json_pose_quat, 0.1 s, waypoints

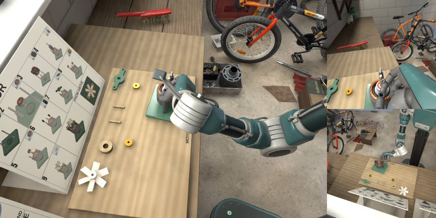R 518 -155 135, 62 -15 -77, -21 -98 3, 3, tips 18 34 106, 19 58 108, 7 45 65, -10 43 57, -21 41 52. Camera 365 280 721, 19 -53 -83, -93 -37 3
{"arm": {"position": [0.518, -0.155, 0.135], "rotation": [0.048, 0.937, -0.095, 0.334], "gripper": 0.003, "thumb": [0.018, 0.034, 0.106], "index": [0.019, 0.058, 0.108], "middle": [0.007, 0.045, 0.065], "ring": [-0.010, 0.043, 0.057], "little": [-0.021, 0.041, 0.052]}}

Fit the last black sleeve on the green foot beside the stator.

{"arm": {"position": [0.518, -0.155, 0.128], "rotation": [0.046, 0.936, -0.095, 0.335], "gripper": 0.000, "thumb": [0.018, 0.036, 0.105], "index": [0.019, 0.054, 0.106], "middle": [0.007, 0.044, 0.066], "ring": [-0.010, 0.042, 0.058], "little": [-0.021, 0.041, 0.053]}}
